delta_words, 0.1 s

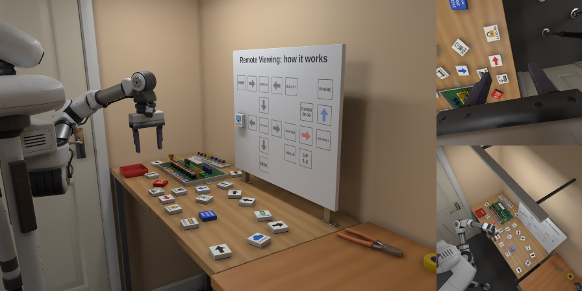R -247 292 1229, 0 100 1, -86 1 -51, 68. Base. Camera 523, -1 23 97, 100 3 0

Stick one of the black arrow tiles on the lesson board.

R right 1 tipaway 0 B553518500
